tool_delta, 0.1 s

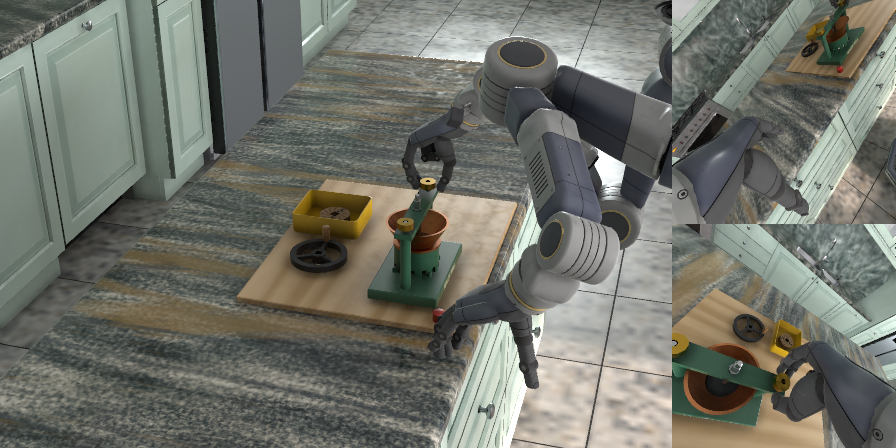R 142 825 1684, 1 100 -1, -86 1 51, 28, tips 15 26 124, 24 69 125, 7 70 125, -10 40 62, -22 40 56. L 172 780 1089, 0 100 0, 73 0 -68, 96, tips 15 12 123, 21 -105 124, 4 -106 125, -13 -107 122, -28 -104 102. Base. Camera 1865, -1 47 88, 100 3 0

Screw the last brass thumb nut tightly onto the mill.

R500501500500500445502t500498501i500500500m500500500r500500501l500500501 L499499501t500500500i500500500 B500500500
